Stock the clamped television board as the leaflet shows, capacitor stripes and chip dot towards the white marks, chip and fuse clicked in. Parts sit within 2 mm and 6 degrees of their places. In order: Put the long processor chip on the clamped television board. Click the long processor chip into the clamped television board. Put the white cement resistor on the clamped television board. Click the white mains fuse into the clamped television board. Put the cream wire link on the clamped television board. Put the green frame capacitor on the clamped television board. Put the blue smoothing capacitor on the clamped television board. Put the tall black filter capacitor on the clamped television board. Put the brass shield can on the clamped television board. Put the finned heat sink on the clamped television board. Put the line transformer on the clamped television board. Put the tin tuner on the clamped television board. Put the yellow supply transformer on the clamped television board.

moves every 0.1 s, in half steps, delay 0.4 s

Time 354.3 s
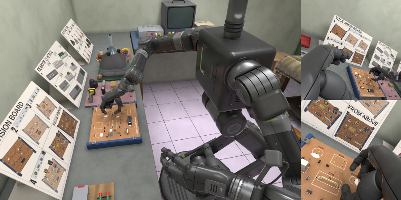C536 R450652431489598481402487487038t518512623i515587625m506543574r490540566l478539560e494602521 L523600331476527593597507523096t515512623i521394624m504394625r487393622l472396602e613635325

hold
R495498528513512499500t500508501i500490502e492486497
R491498555526526498500t500512501i500484502e489480492
R488498577535536495500t500513501i500483502e486478485
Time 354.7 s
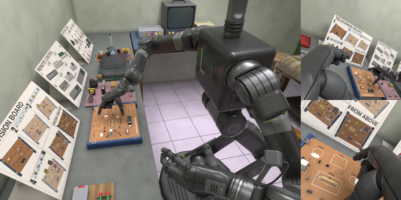C536 R450652431489598481402487487070t516489623i515605624m506543574r490540566l478539560e494602521 L523600331476527593597507523096t515512623i521394624m504394625r487393622l472396602e613635325

R484500589543542491500t500513500i500487500
R480500601546548486500t500513500i500489500
R478502604549550483500t500513500i500489500
R477502609547550479500t500512500i500488500e482484473
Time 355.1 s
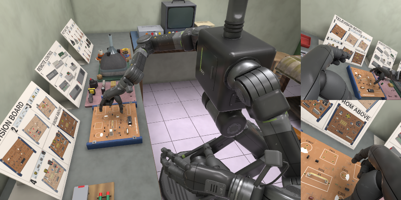C536 R449652440489599497401489500053t516499624i515590626m506543574r490540566l478539560e493599520 L523600331476527593597507523096t515512623i521394624m504394625r487393622l472396602e613635325

R477504606546548476500t500511500i500495500e483486471
R479508600540546474500t500509500i500494500e487492474
R481514587533540477500t500508499i501488498m500500499r500500499l500500499e490500473
R486524566525530481500t500499500i500497500m500500501r501500500l501500500e490498473
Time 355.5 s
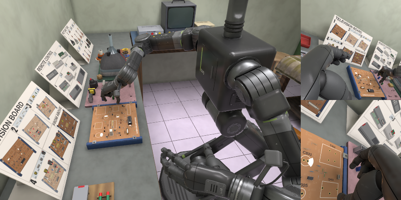C536 R446652459501597526404494526034t516512624i515578626m506543574r490540566l478539560e490597517 L523600331476527593597507523096t515512623i521394624m504394625r487393622l472396602e613635325

R491528545518522485500t500501500i500497500m500500501r501500500e490496476
R496520524i499504501m500500501r500500501e493496483
hold
hold
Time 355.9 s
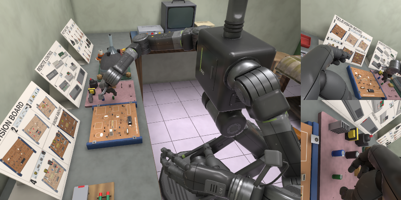C536 R443655480529584546416499555017t516523624i516566625m506543574r490540566l478539559e487595510 L523600331476527593597507523096t515512623i521394624m504394625r487393622l472396602e613635325

R500500500500500500500
hold
hold
R499516502t499505500i500494500
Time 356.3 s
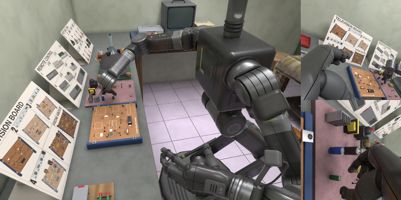C536 R442657483535581548419500559019t516523624i515570626m506543575r490540566l479539560e486594509 L523600331476527593597507523096t515512623i521394624m504394625r487393622l472396602e612635325

R498532503
R498534503500502500500i500493500
R499524502t500504500i500493500
R500512500t500504500i500493500
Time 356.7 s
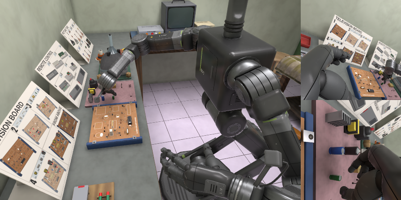C536 R442658482535581548419500559018t515524624i515569626m506543575r490540566l479539560e486595508 L523600331476526593597507523096t515512623i521394624m504394625r487393622l472396602e613635325

R502506501t500504500i501493500
Rt500504500i501493500
Rt500504500i501493499
Rt501500500i500497499
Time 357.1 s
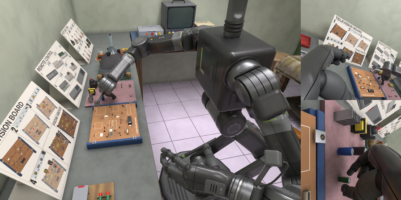C536 R442664483535581548420500560007t515530624i515560626m506543575r490540566l479539560e487598506 L523600331476527593597507523096t515512623i521394624m504394625r487393622l472396602e613635325

Rt501502499i501495498m500500499r500500499l500500499
Rm500500497r500500498l500500498
Rt500504499i501496499r500500497
Rt499503499l500500498
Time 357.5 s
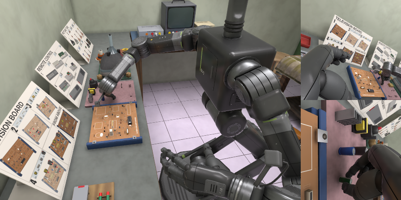C536 R442664483535581548420500559003t515532625i516556626m506543575r490540566l479539560e487598507 L523600331476527593597507523096t515512623i521394624m504394625r487393622l472396602e613635325

hold
hold
hold
R502502501
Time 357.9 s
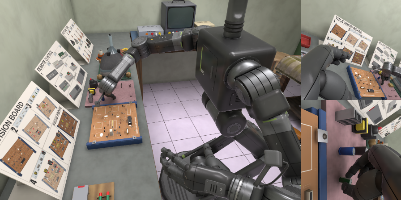C536 R442664483535581548420500559003t515531624i516556626m506543572r490540564l479539558e487598507 L523600331476527593597507523096t515512623i521394624m504394625r487393622l472396602e613635325

hold
hold
hold
R502490501
R502476501500498500500t501503500m500500499r500501499
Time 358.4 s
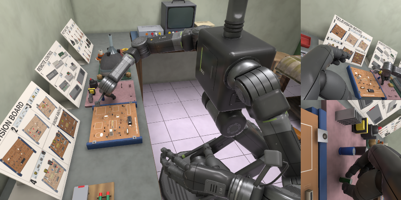C536 R442664483535581548420500560003t515532624i516556626m506543572r490540563l479539557e487598507 L523600331476527593597507523096t515512623i521394624m504394625r487393622l472396602e613635325

R502458497500490500500
R505446489500482500500
R510448475499468502500e497466518
R516458460500456500500e498468513
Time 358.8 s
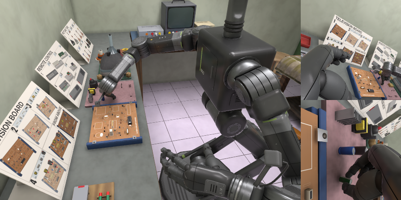C536 R442662482535581548419500559003t515531624i516556626m506543572r490540563l479539557e487597507 L523600331476527593597507523096t515512623i521394624m504394625r487393622l472396602e613635325

R521472449500448500500e499476509
R523482443500442500500e500482507
R527492441500438500500e500486507
R528494439500436500500e499484504
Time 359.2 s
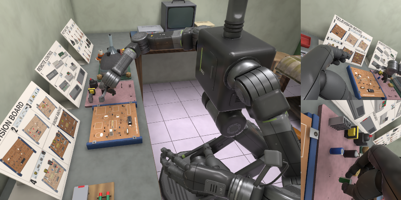C536 R444653478524581554409500541003t515531625i516555626m506543571r490541563l479539557e486591511 L523600331476526593597507523096t515512623i521394624m504394625r487393622l472396602e613635325

R526498438500436500500
R528498436500434500500
R528502439498436499500
R526500442498436499500
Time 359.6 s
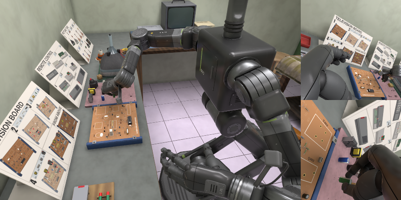C536 R448650466499581559400500500003t515531625i516555626m506543571r490541563l479539557e486588512 L523600331476526593597507523096t515512623i521394624m504394625r487393622l472396602e612635325

R524504446500438500500e504488512
R522506447499442502500e503488510
R522512452497448500500e503494510
R519518459498452499500
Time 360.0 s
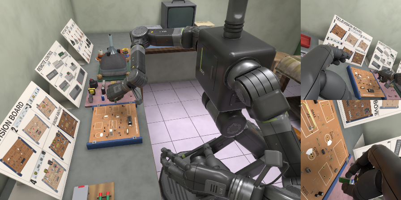C536 R452650452473581553411500455003t515531625i516555626m506543571r490541563l479539557e487586513 L523600331476526593597507523096t515512623i521394624m504394625r487393622l472396602e612635325

R511524474498466499500
R505526486498480499500
R501520496498490499500
R500508500500496500500
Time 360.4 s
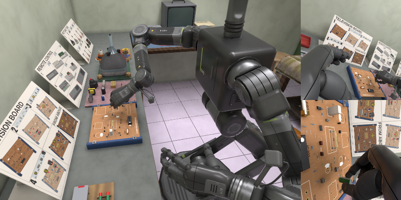C536 R456653441455580539434499425003t515531625i516555626m506543571r490541563l479539557e487585515 L523600331476526593597507523096t515512623i521394624m504394625r487393622l472396602e613635325

hold
hold
hold
R498500499506506499500
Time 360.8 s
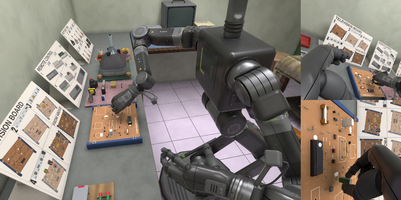C536 R457657439452581534441500419003t515531625i516555626m506543571r490541563l479539557e488587516 L523600331476527593597507523096t515512623i521394624m504394625r487393622l472396602e612635325

R496504495516514499500
R497504490518514498500
R497504493511508498500
R498504499
R499506504
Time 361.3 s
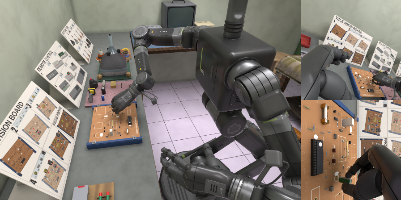C536 R457657439452580536440501420003t515531625i516555626m506543571r490541563l479539557e487587515 L523600331476527593597507523096t515512623i521394624m504394625r487393622l472396602e612635325

R500506503
R500504503
hold
hold
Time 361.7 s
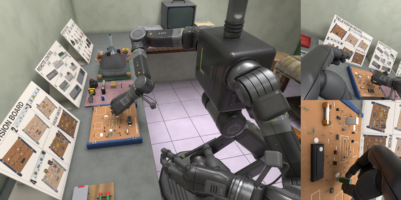C536 R457658438456577546435508424003t515531625i516555626m506543571r490541563l479539557e485588508 L523600331476526593597507523096t515512623i521394624m504394625r487393622l472396602e612635325

hold
R499500502
R499502502
R497504500501500498500
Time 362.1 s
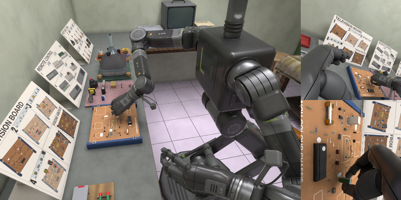C536 R457659438456577546435508424003t515531625i516555626m506543571r490541563l479539557e485588508 L523600331476527593597507523096t515512623i521394624m504394625r487393622l472396602e612635325

R499504502
hold
hold
hold
R499498502t501501500i500498500
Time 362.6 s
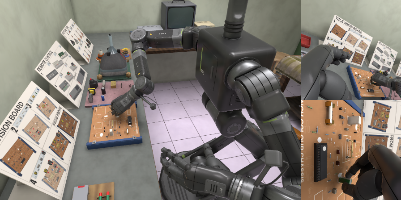C536 R456659438456577546435508424003t515531625i516555626m506543571r490541563l479539557e485588507 L523600331476527593597507523096t515512623i521394624m504394625r487393622l472396602e612635325

Rt500501500i500500501
R499496502t500499500i500501500
Rt500498500i500502499
Rt500497500i500503499
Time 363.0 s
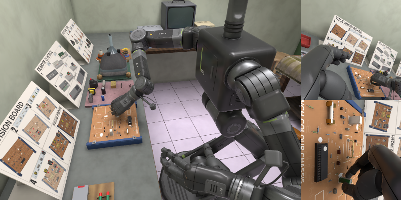C536 R457659438456577546435509424003t515531625i516555626m506543571r490541563l479539557e485588507 L523600331476526593597507523096t515512623i521394624m504394625r487393622l472396602e612635325

R499498502t500497500i499506500
R499496502t500493499i499514498m500500501r500500501l500500501
R499492502t500489499i499517499m500500502r500500502l500500502
R499482502t500491500m500500502e498484496
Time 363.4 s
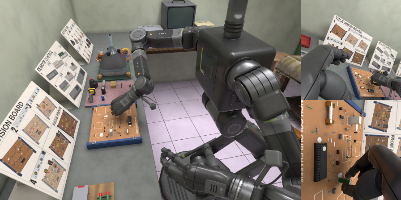C536 R456659438456577546435509424005t515529625i517555626m506543571r490541563l479539557e485588507 L523600331476526593597507523096t515512623i521394624m504394625r487393622l472396602e612635325

R497472505500502500500t500496500i499507500m500500502r500500502
R485470521497504498500t500501500l500500501
R472476544492506494500m500500501
R456486567487508491500
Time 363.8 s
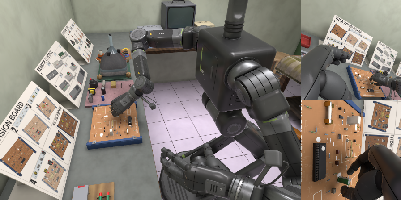C536 R456658438456577546435509424021t515521624i516570625m506543572r490541564l479539558e485587508 L523600331476526593597507523096t515512623i521394624m504394625r487393622l472396602e612635325

R445492581485510490500e537482582
R438496591482512490500e543482581
R437498593481512489500r500500501e546484577
R437500593481512489500e547490569
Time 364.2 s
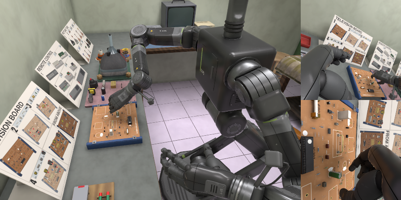C536 R453653444459580545433508426024t515520624i515574625m507543574r490541565l478539559e488583516 L523600331476526593597507523096t515512623i521394624m504394625r487393622l472396602e612635325

R438498591480512491500e543492557
R444502583483512493500
R453504570485510494500
R463510557489508495500
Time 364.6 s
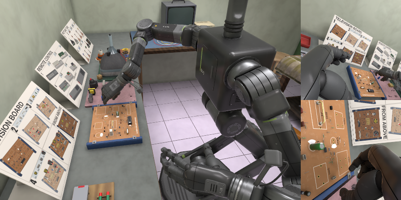C536 R443653459468586539429505430023t515520624i515574625m506543574r490541566l478539559e494580528 L523600331476527593597507523096t515512623i521394624m504394625r487393622l472396602e613635325

R471512541491506496500
R484510523
hold
hold
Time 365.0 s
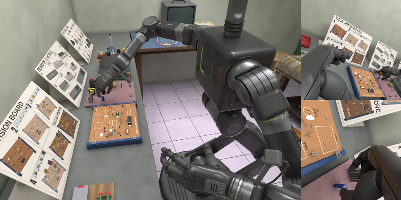C536 R432654475476592530423501436023t515520624i515574625m506543574r490541566l478539559e502579538 L523600332476527593597507523096t515512623i521394624m504394625r487393622l472396602e613635325

hold
hold
R501518498t500502500i500498500
R503536500500498500500t500504500i500495500
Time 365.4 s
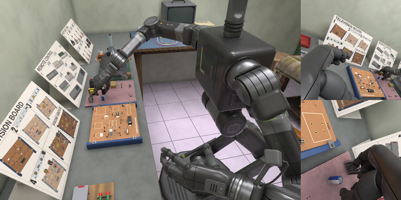C536 R428655481479594527422500438023t515520624i515574625m506543574r490541566l478539559e503580539 L523600331476527593597507523096t515512623i521394624m504394625r487393622l472396602e613635325

R502538501t500504500
R500524500t500504500i500495500
R500512500t500504500i500495500
R500506500i500495500
Rt500504500i500495500
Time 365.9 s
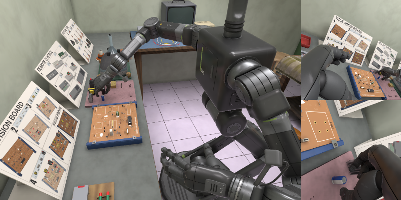C536 R429660481479594527422500437020t515523624i515571625m507543574r490541566l478539559e503583539 L523600331476527593597507523096t515512623i521394624m504394625r487393622l472396602e613635325

Rt500504500i500495500
Rt500504500i501495500
Rt500504500i501495500
Rt500504500i501495500
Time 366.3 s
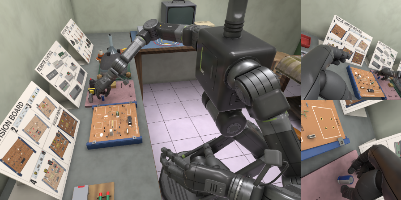C536 R429663480478594527422500437013t515527624i515565625m507543574r490541566l478539559e502584538 L523600331476527593597507523096t515512623i521394624m504394625r487393622l472396602e613635325

Rt500501500i500498500
Rt500503499i500496499m500500499r500500498l501500499
R500494500m500500497r500500497l501500498
R500484500t500506499i500494499l501500497
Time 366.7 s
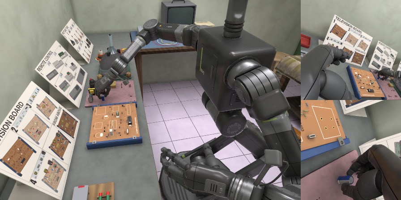C536 R429663480478594527422500437007t515530624i516561626m507543574r490541566l478539559e502584538 L523600331476527593597507523096t515512623i521394624m504394625r487393622l472396602e613635325

R501468498500496500500i501495499m500500497r500500497e500478503
R503452492500486500500
R505446482500474500500t501505499m500500498l500501499
R512454469500462500500
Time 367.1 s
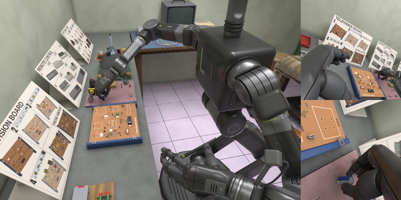C536 R429662480478594527422500437006t515530624i516560626m507543572r490541564l479539558e502583539 L523600331476527593597507523096t515512623i521394624m504394625r487393622l472396602e613635325

R518466454500450500500
R519478445500444500500
R519486442500440500500
R518492439500438500500
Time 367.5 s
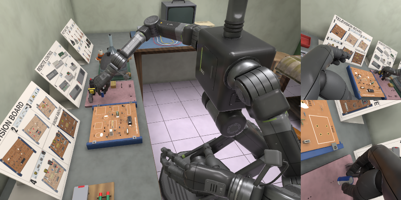C536 R429653478475594524430500428006t515531625i516559626m507543570r490541562l479540556e504577540 L523600331476527593597507523096t515512623i521394624m504394625r487393622l472396602e613635325

R519494438500436500500
R520498436498432499500
R520500436498432499500
R520502436498434499500
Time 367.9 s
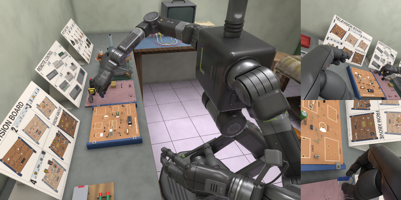C536 R433649466468594513463500407006t515531625i516559626m507543569r490541562l479540556e501573537 L523600331476527593597507523096t515512623i521394624m504394625r487393622l472396602e612635325

R519502438500436500500e469532457
R519504442500438500500e468526451
R515508447499442502500e469526447
R514514452500448500500
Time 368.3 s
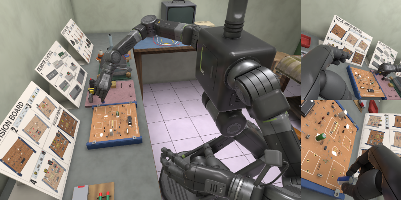C536 R437649453466594497509500400006t515531625i516559626m507543569r490541562l479540556e496580532 L523600331476527593597507523096t515512623i521394624m504394625r487393622l472396602e613635325

R511522464500458500500
R508528479500474500500
R503524492500486500500
R501510498
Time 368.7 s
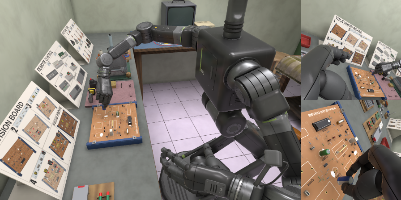C536 R441650441470594483549500413006t515531625i516559626m507543569r490541562l479540556e490586521 L523600331476527593597507523096t515512623i521394624m504394625r487393622l472396602e612635325

hold
hold
hold
hold
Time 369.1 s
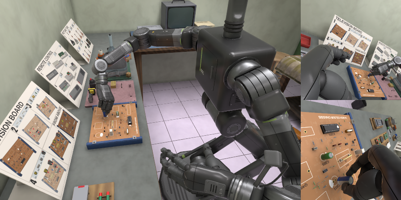C536 R442655436474594479563500422006t515531625i516559626m507543569r490541562l479540556e488589516 L523600331476527593597507523096t515512623i521394624m504394625r487393622l472396602e613635325

R499500502500502500500
R498500506497508498500
R501502508495514497500
R501502508
R501504506498506499500
R499506502
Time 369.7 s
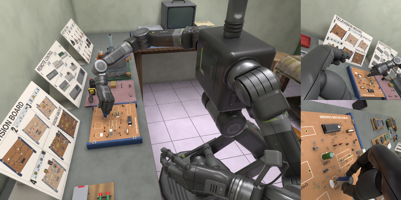C536 R442655436473594479562500422006t515531625i516559626m507543569r490541562l479540556e489589517 L523600331476527593597507523096t515512623i521394624m504394625r487393622l472396602e613635325

R500508500
hold
hold
hold
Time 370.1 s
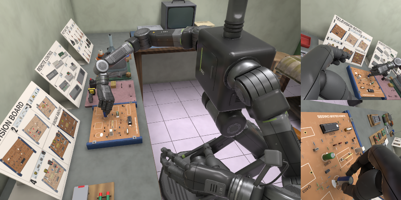C536 R442656437474594479557497418006t515531625i516559626m507543569r490541562l479540556e490590518 L523600331476527593597507523096t515512623i521394624m504394625r487393622l472396602e613635325

R502500501
R502504501499498502500t502505499
R503506502498498503500
R500504503
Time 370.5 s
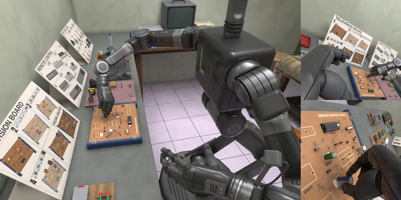C536 R442657437474594479557497418006t515531625i516559626m507543569r490541562l479540556e489591518 L523600331476527593597507523096t515512623i521394624m504394625r487393622l472396602e613635325

hold
hold
R499498502t500503499i500498499
Rt500499500i500499500
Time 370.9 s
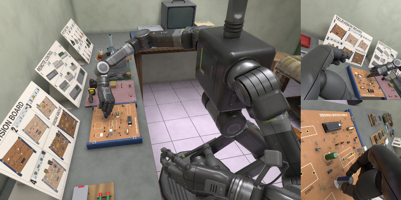C536 R443658437472593477558497418006t516531625i516559626m507543569r490541562l479540556e490591518 L523600331476527593597507523096t515512623i521394624m504394625r487393622l472396602e613635325

R499496502i500501500
Rt500498500i500502500
Rt500498500i500502500
Rt500497500i500503500
R500496500t500493500i499509500m500500502r500500502l500500501
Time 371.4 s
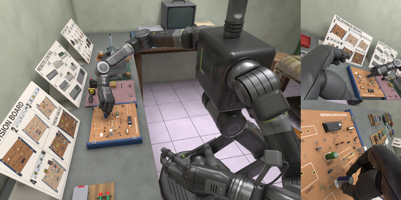C536 R442658437472593477558497418007t516530625i516560626m507543569r490541562l479540556e490591519 L523600331476527593597507523096t515512623i521394624m504394625r487393622l472396602e613635325

R499490502t500488499i499514499l500500502
R499480502i500513499m500500502e499482504
R498468506t500494500i500508500m500500502r500500502l500500502
R494464525498496503500i500503500m500500503
